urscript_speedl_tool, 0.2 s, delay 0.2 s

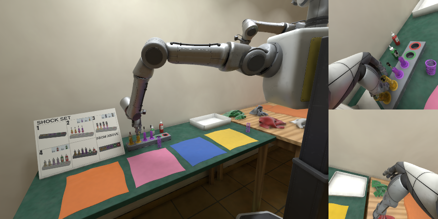R 531 -16 1131, 0 100 0, -6 0 100, 104, tips 9 -10 133, 25 112 135, 7 113 135, -11 113 131. L -195 378 902, -2 100 -2, -2 -2 -100, 17, tips 16 -32 134, 25 -64 135, 6 -65 135, -11 -47 60. Base. Camera 482, -1 25 97, 100 6 0

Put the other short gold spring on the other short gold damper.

speedl(in_tool([0.000, 0.000, 0.000, 0.00, 0.00, 0.00]), a=5) # right
rq_move(0) # right
set_thumb([0.000, 0.000, 0.000]) # right
set_index([0.000, 0.000, 0.000]) # right
set_middle([0.000, 0.000, 0.000]) # right
set_ring([0.000, 0.000, 0.000]) # right
speedl(in_tool([0.002, -0.003, 0.017, 0.00, 0.00, 0.00]), a=5) # left
rq_move(250) # left
set_thumb([0.000, 0.000, 0.000]) # left
set_index([0.000, 0.000, 0.000]) # left
set_middle([0.000, 0.000, 0.000]) # left
set_ring([0.000, 0.000, 0.000]) # left
set_base([0.000, 0.000, 0.00])
